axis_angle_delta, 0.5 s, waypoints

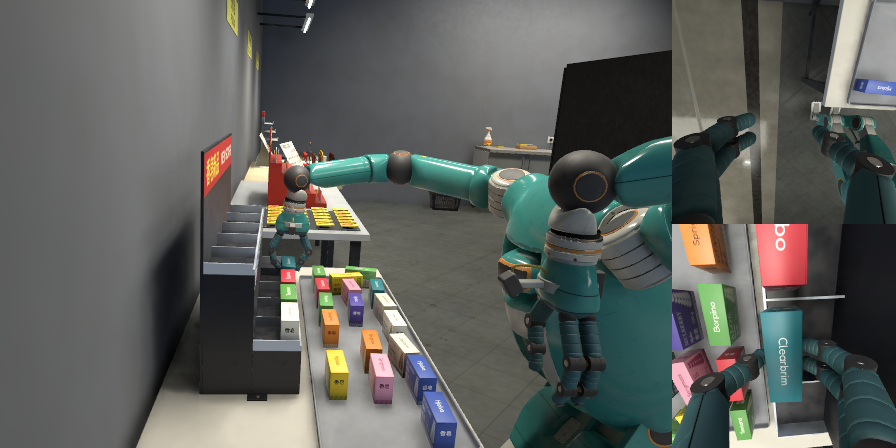R 605 -398 867, 6 2 -100, 100 2 6, 33, tips 0 -25 146, 12 25 147, -12 25 147. L 302 437 992, 0 0 -100, 1 -100 0, 62, tips 0 40 145, 12 -39 146, -12 -39 146. Base. Camera 638 997 1293, -11 -97 -21, -99 10 6

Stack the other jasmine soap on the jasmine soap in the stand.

right position: -0.1 0.1 2.9; gripper: 5.8; thumb: 0.0 -1.4 0.0; index: 0.0 1.4 0.0; middle: 0.0 1.4 0.0
left position: 0.0 0.0 0.0; gripper: 6.2; thumb: 0.0 -0.1 0.1; index: 0.0 0.1 0.0; middle: 0.0 0.1 0.0
base: 0.0 0.0 0.0
